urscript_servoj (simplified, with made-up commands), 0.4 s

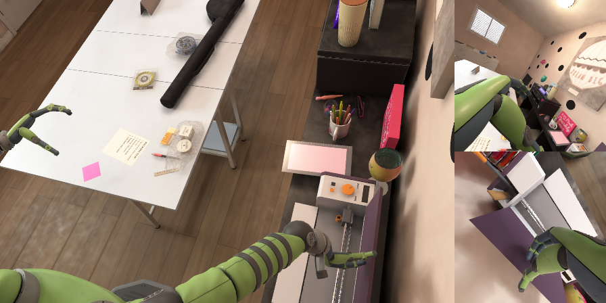R joints 70 23 28 92 111 -35 67, 458 -876 294, 32 -89 -32, -11 30 -95, 42, tips 15 13 146, 23 71 144, 6 68 144. L joints -5 -1 -1 132 -64 -33 94, 547 78 498, 21 -89 -39, -96 -12 -24, 118, tips 15 27 141, 23 -110 144, 6 -110 144. Torso joints 510. Camera 137 -763 1326, 46 30 -84, 30 -94 -17
right: servoj([1.2281, 0.3953, 0.4909, 1.6062, 1.9442, -0.6044, 1.1742])
right: rq_move(165)
right: set_thumb([0.015, 0.013, 0.146])
right: set_index([0.023, 0.071, 0.144])
right: set_middle([0.006, 0.068, 0.144])
left: servoj([-0.0850, -0.0096, -0.0147, 2.3124, -1.1116, -0.5802, 1.6391])
left: rq_move(0)
left: set_thumb([0.015, 0.027, 0.141])
left: set_index([0.023, -0.110, 0.144])
left: set_middle([0.006, -0.110, 0.144])
set_torso([0.510])

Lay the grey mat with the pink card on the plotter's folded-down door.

right: servoj([1.1381, 0.4085, 0.4861, 1.7633, 1.7066, -0.5404, 1.3732])
right: rq_move(174)
right: set_thumb([0.015, 0.015, 0.147])
right: set_index([0.023, 0.069, 0.144])
right: set_middle([0.006, 0.067, 0.144])
